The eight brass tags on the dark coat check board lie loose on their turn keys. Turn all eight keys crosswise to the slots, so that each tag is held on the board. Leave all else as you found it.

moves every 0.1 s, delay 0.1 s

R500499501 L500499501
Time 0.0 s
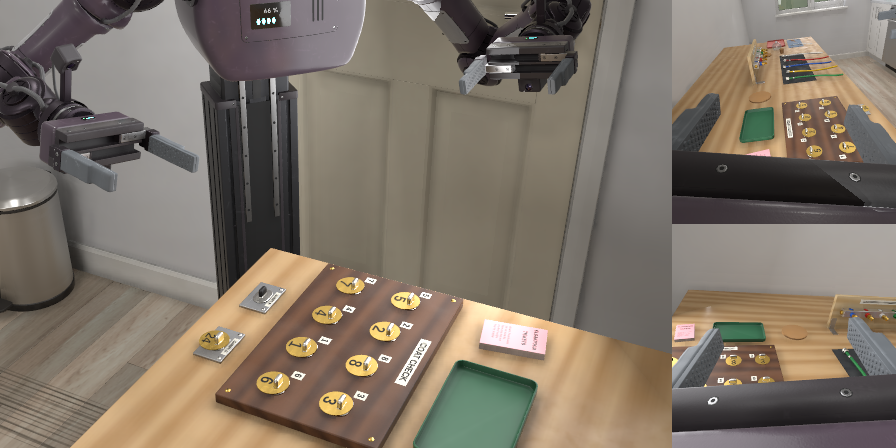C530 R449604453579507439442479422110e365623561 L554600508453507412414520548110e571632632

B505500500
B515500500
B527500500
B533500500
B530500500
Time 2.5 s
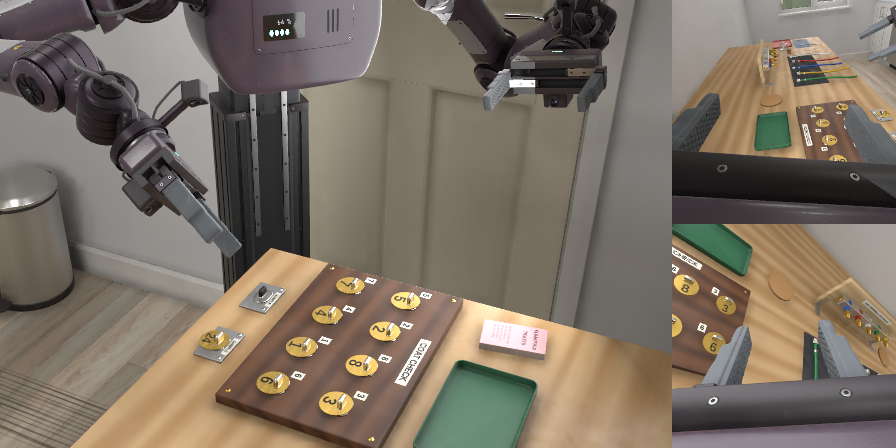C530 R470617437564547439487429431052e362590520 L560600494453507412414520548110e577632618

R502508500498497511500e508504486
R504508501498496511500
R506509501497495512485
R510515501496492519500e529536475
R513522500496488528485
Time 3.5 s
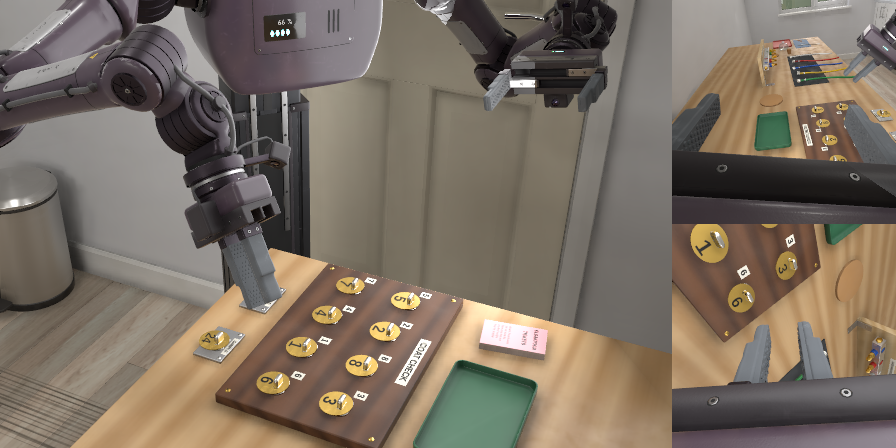C530 R479636436534580450565442451023e389600493 L560600494453507412414520548110e577632618

R503511502501492512500e514479484
R504511501501492512500e510468484
R504511501501491512500e511457484
R503510501502491511500e514454486
R500509501502493509500e513457489
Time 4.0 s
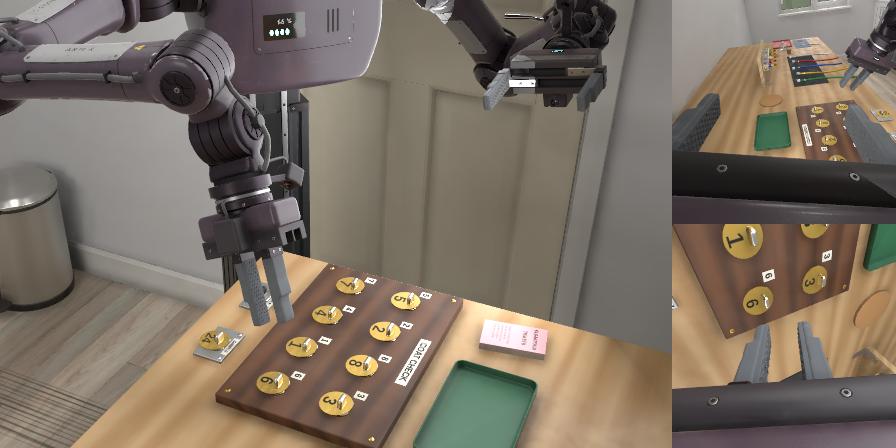C530 R481643436522588457584461463023e395581485 L560600494453507412414520548110e576632618

R498504501501497505500e509474494
R498501501500499502500
hold
R499500501
hold
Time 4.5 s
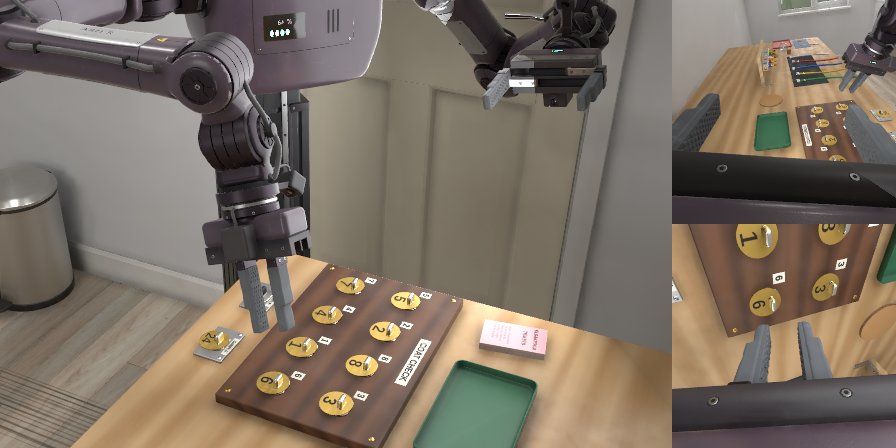C530 R481644436519589458587465465023e397575484 L560600494452507412414520548110e577633618

hold
R500499502
R499498502
hold
hold
R500501500501500500500
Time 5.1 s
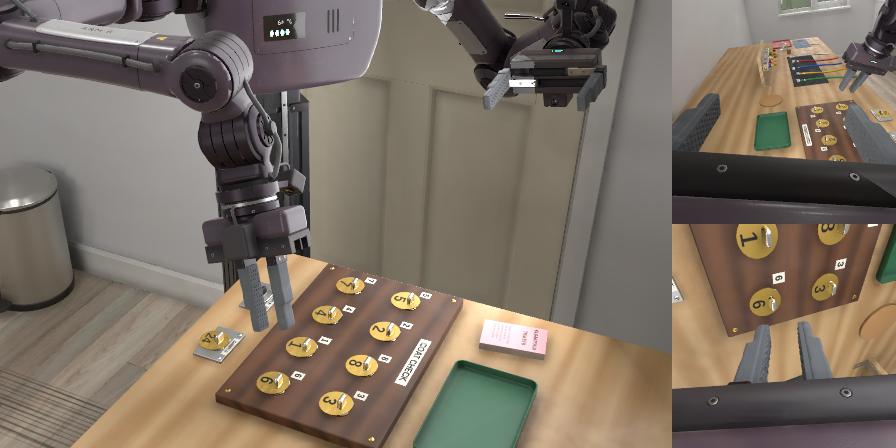C530 R481644436519589458587465465023e397575484 L560600494453507412414520548110e577633618

R501508498508500503500e517489493
R502516495515500507500e534470489
R503520493520500509500e550459489
R502521494522500510500e563462492
R501518496519500509500e562474497
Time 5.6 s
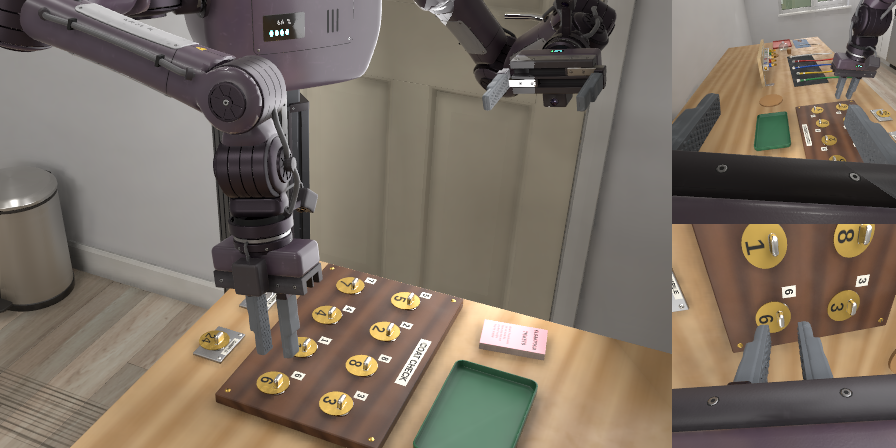C530 R482653433506599486590488458023e418560479 L560600494453507412414520548110e577632618

R499515498514500507500e551489500
R498512500508500503500e530499500
R498510501502500500477
R498507502500500500500
hold
